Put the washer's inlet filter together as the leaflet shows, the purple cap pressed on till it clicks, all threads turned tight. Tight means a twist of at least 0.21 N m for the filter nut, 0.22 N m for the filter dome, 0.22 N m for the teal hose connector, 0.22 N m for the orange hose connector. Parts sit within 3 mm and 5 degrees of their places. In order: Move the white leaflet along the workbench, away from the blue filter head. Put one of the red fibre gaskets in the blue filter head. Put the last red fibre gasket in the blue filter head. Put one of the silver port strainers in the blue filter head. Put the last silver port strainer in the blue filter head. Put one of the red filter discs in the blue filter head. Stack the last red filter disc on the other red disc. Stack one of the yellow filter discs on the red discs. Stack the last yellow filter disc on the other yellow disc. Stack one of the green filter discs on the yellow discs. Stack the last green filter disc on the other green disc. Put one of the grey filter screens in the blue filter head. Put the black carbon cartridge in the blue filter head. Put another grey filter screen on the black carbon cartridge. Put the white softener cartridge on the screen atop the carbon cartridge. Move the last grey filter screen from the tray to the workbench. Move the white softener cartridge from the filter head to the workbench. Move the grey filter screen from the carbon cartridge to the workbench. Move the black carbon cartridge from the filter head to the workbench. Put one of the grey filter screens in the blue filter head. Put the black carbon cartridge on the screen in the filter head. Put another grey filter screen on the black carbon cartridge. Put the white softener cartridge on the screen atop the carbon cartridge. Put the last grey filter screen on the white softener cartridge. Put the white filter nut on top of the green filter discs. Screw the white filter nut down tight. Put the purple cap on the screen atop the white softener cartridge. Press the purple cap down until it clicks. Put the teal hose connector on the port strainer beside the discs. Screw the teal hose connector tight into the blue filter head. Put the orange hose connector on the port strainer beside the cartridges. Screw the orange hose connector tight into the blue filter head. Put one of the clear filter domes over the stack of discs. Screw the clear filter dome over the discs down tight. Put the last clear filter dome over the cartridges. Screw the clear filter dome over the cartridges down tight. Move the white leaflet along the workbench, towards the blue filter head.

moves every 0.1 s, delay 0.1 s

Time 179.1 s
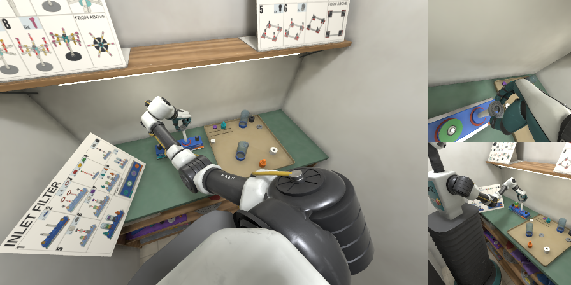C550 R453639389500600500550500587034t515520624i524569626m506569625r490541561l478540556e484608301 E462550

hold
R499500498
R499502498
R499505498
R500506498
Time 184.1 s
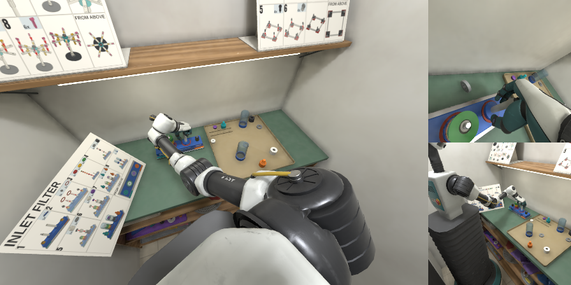C550 R451660388500600500550500587030t515524624i524570625m506569625r490540566l479539560e485610300 E462550

R500505498
hold
hold
hold
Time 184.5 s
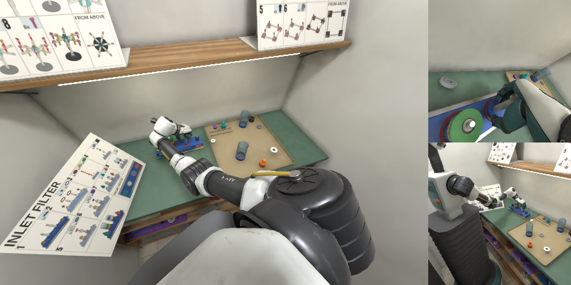C550 R451663388500600500550500587030t515524624i524570625m506569625r490540566l479539560e485610300 E462550

hold
hold
R500498499
hold
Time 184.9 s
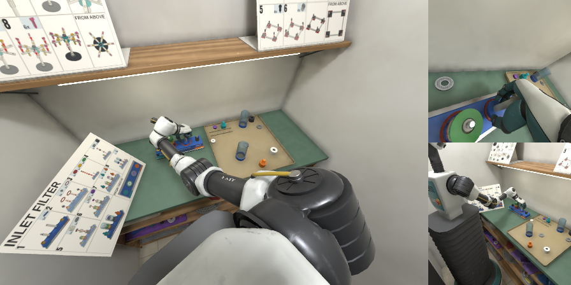C550 R451663388500600500550500587030t515524624i524570625m506569625r490540566l479539560e485610300 E462550

hold
R500498499t500490500i500510500m500510500
hold
Rm500508500
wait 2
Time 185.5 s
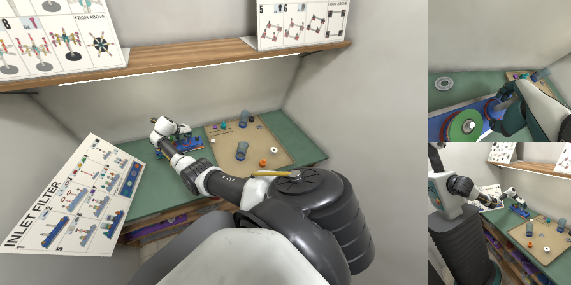C550 R451663388500600500550500587048t515516624i524579626m506579626r490540566l479539560e485610300 E462550

hold
R500490499
R500475499
R500460499
R500451498
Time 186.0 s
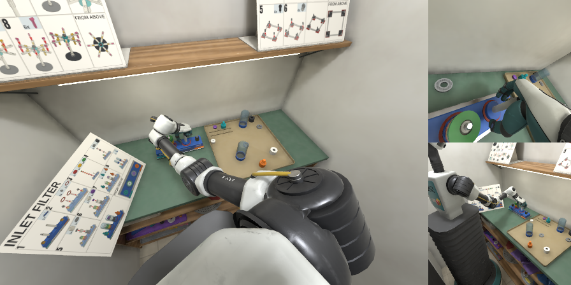C550 R451659388500600500550500587050t515515624i524580626m506579626r490540566l479539560e485610300 E462550

R506451501500498500500
R517457506500495500500
R531473512500493499500
R542492517500493500500
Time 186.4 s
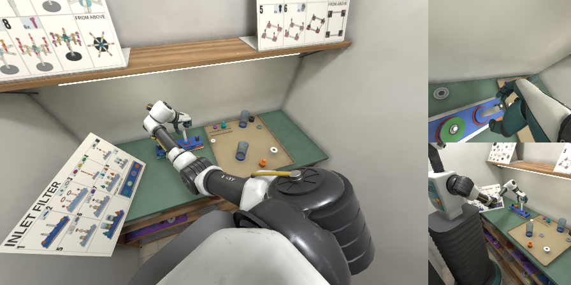C550 R456640390500600500546500589050t515515624i524580626m506579626r490540566l479539560e488610302 E462550

R549506520500493500500
R551514520500493500500
R549517519500493500500
R548519519500493500500
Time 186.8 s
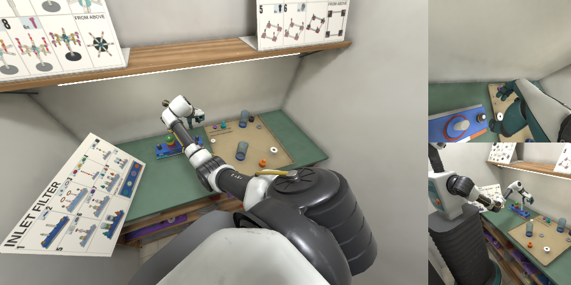C550 R474643398500600500537500593050t515515624i524580626m506579626r490540566l479539560e503616306 E462550

R544518517501493500500
R538516515501492500500
R527511510501493500500
R513504504
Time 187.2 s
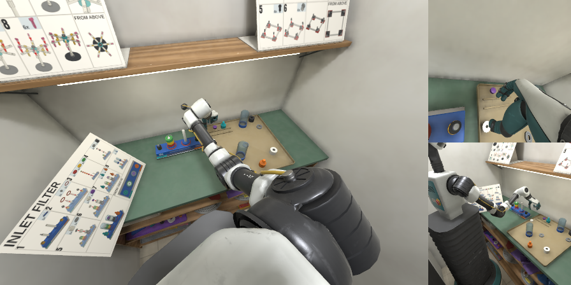C550 R489650405500600500529500596050t515515624i524580626m506579626r490540566l479539560e514618309 E462550

hold
hold
hold
hold
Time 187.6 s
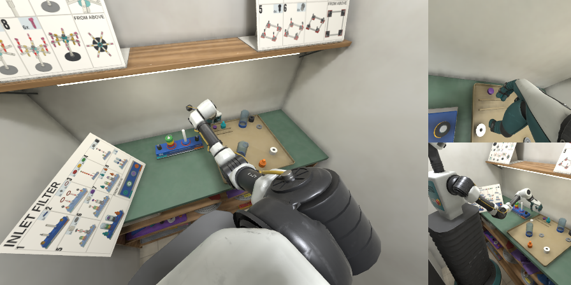C550 R492651406500600500525500597050t515515624i524580626m506579626r490540566l479539560e517619309 E462550

B499499500
B498495502
B495489504
B493483506
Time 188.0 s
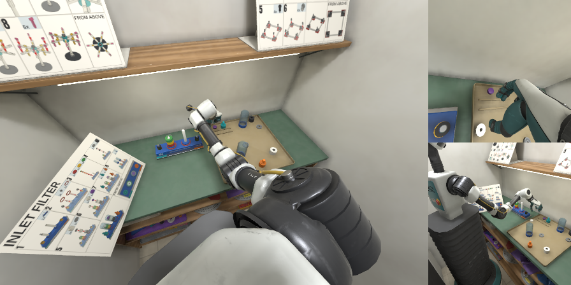C550 R492651406500600500526500597050t515515624i524580626m506579626r490540566l479539560e519619310 E462550

B490478508
B488474509
B486470511
B485466512
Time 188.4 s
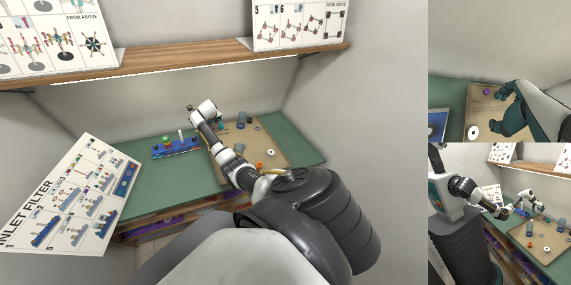C550 R493652406500600500526500597050t515515624i524580626m506579626r490540566l479539560e519619310 E462550

B484462513
B483461514
B482459515
B482458515
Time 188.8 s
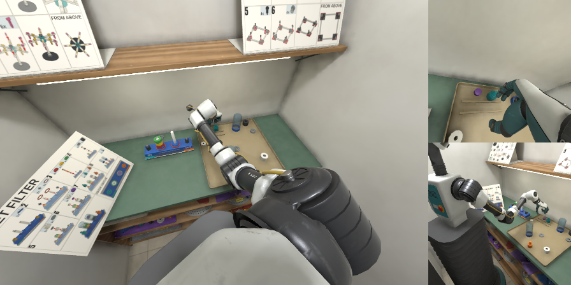C550 R492652406500600500526500597050t515515624i524580626m506579626r490540566l479539560e517619309 E462550

B482458515
B482459515
B483461514
B484464513
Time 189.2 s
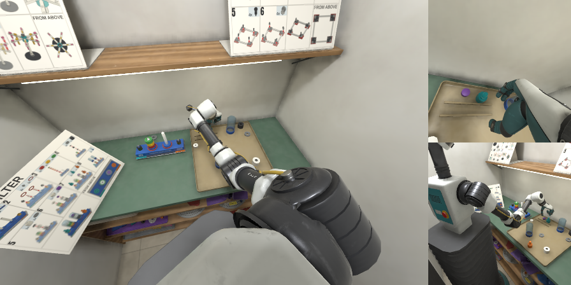C550 R492652406500600500526500597050t515515624i524580626m506579626r490540566l479539560e517619309 E462550

B485467512
B487471510
B489476508
B491480507
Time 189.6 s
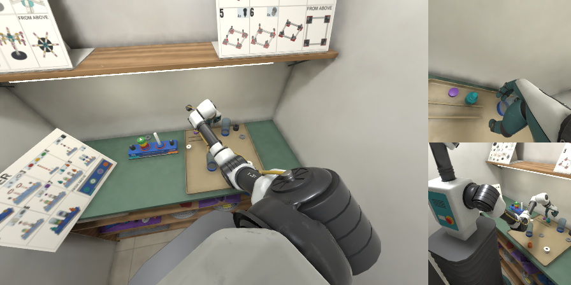C550 R491651406500600500526500597050t515515624i524580626m506579626r490540566l479539560e517619309 E462550

B494485506
B497492503
hold
hold
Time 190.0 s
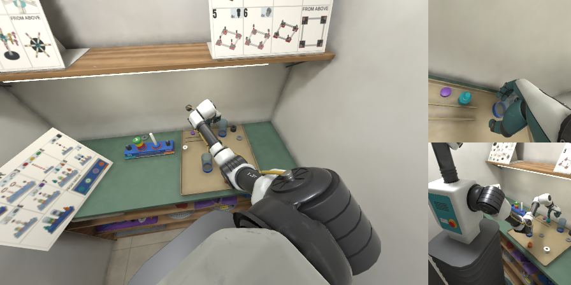C550 R491651406500600500526500597050t515515624i524580626m506579626r490540566l479539560e516619308 E462550

hold
hold
hold
hold
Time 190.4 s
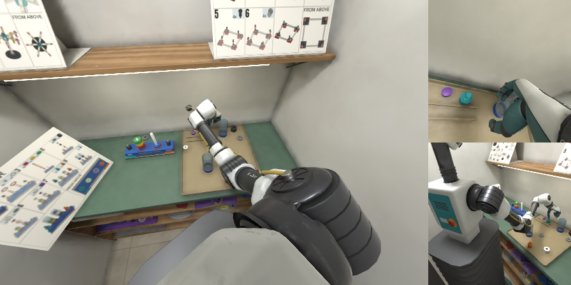C550 R492651406500600500526500597050t515515624i524580626m506579626r490540566l479539560e517619309 E462550

hold
hold
hold
R507485501507497501500
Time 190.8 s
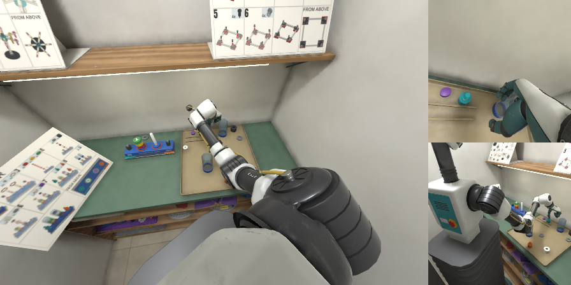C550 R492652406500600500526500597050t515515624i524580626m506579626r490540566l479539560e517619309 E462550

R517472505513495501500
R531467510515493501500
R540471515512492500500
R548480520508492499500
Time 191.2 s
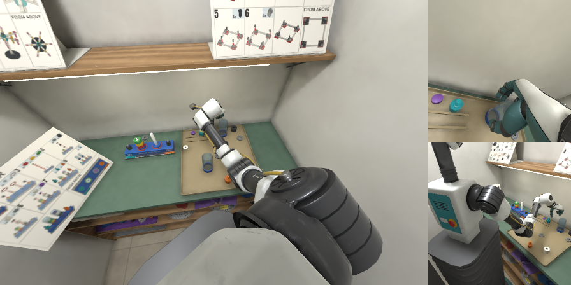C550 R500643410498599515519485597050t515515624i524580626m506579626r490540566l479539560e531621308 E462550

R550490523503492499500
R549504523498492499500
R546516522494492498500
R538530518491493498500
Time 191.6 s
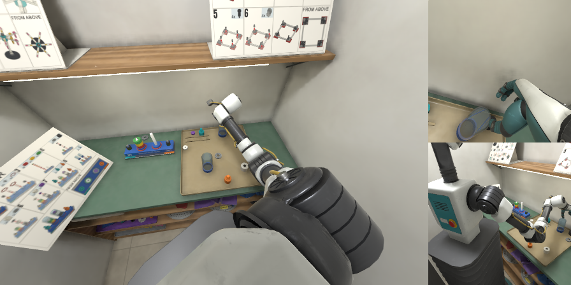C550 R519641419498599517508483598050t515515624i524580626m506579626r490540566l479539560e547614314 E462550

R529539514489494498500
R516542508490495499500
R507538504492496499500
R501524501495498499500
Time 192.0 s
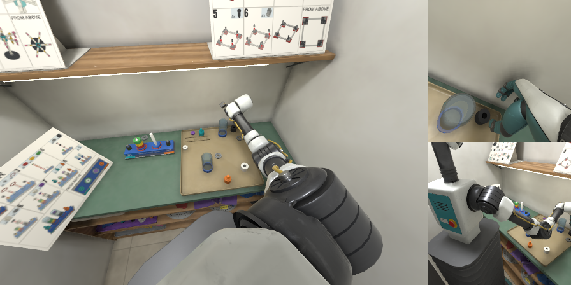C550 R529657424499600503499497600050t515515624i524580626m506579626r490540566l479539560e543609319 E462550

hold
R500499498
hold
hold
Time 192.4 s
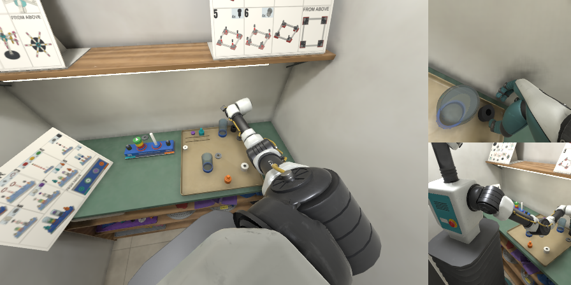C550 R529661425500600500498500600050t515515624i524580626m506579626r490540566l479539560e541609320 E462550

hold
hold
hold
R499509498
R499519498
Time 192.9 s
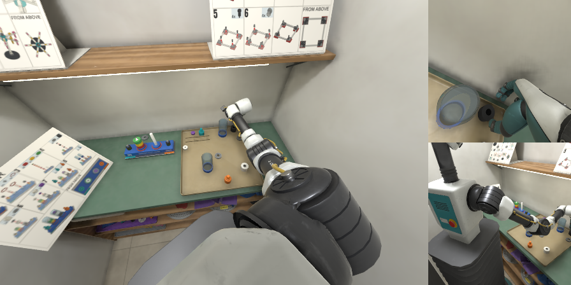C550 R529661425500600500498500600050t515515624i524580626m506579626r490540566l479539560e541609320 E462550

R499524498
R500520498
R500516498
R500512498
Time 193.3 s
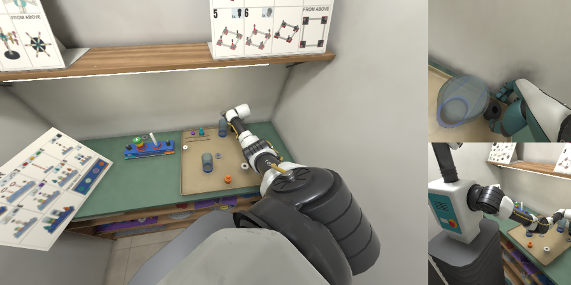C550 R529672424500600500498500600050t515515624i524580626m506579626r490540566l479539560e536608321 E462550

R500506498
hold
hold
Rt500506500i500495500m500495500
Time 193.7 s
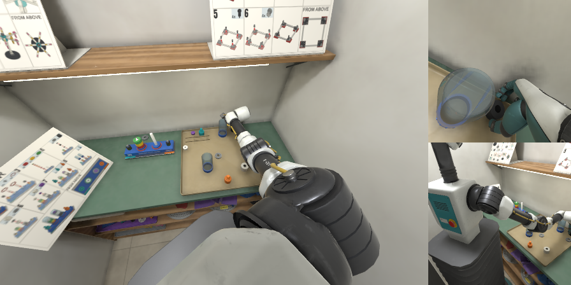C550 R529673425500600501498499600050t515515624i524580626m506579625r490540566l479539560e535608322 E462550

R500500498
Ri500495500
Rt500504500i500495500m500495500
Ri500495500m500495500
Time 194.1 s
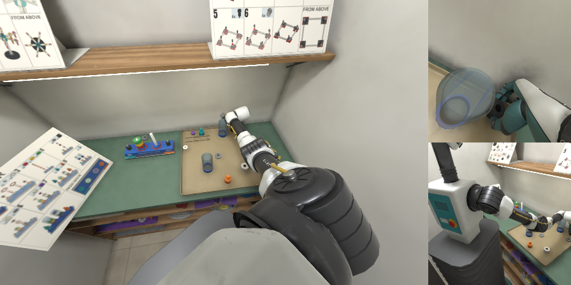C550 R529673425500600500498500600039t515520624i524575626m506573625r490540566l479539560e535608322 E462550

Rt500503500i500499500m500495500
Rt500501500i500498500m500499500
Rt500505499i500496499m500498499r500500499l500500499
Rt501509498i499493498m500497498r500500497l500500497
Rt501510498m500495498l501500497
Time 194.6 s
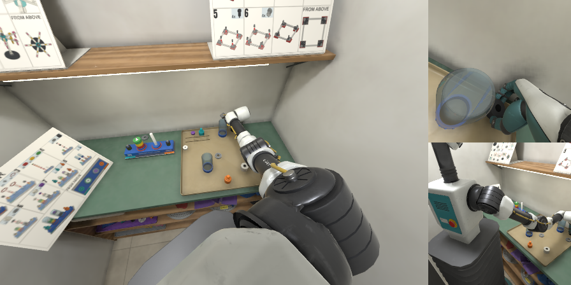C550 R529673425500600500498500600037t515521624i524575626m506571625r490540566l479539560e535608322 E462550

R500497496i499491499r500500497
R501490496t500508499i500493500m500493499r500500497l501501497
R502481494t499508499
R505473488502499499500t499509498m500492498r500500497l500500498
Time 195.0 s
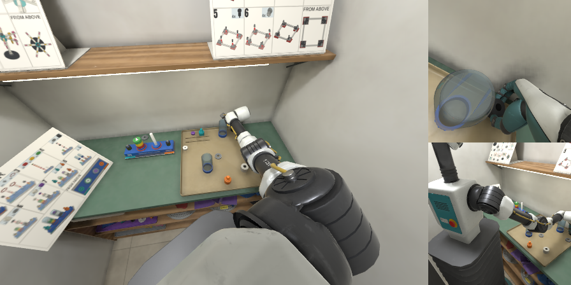C550 R529673424500600500498500600033t516524624i524572625m506571625r491540562l479539556e536609321 E462550

R508472478503498499500t499507499i499498500m500495499r500500497l500500498
R506469470503495499500l500500498
R500464465503492499500t500509498i499498499m500495498r499501498l500501498
R490461463502489498500t501511498i500496499m500493498
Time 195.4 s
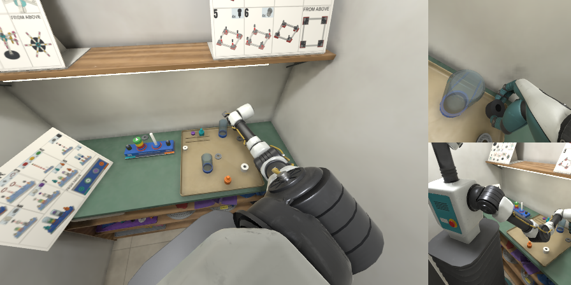C550 R532661416502600504494496600033t515522624i523571626m506571626r491540558l479540553e556614310 E462550

R478463462501488498500r500501499l500501499
R467465464501487499500r500501499l500501499
R458469468500487500500
R453473472499487499500
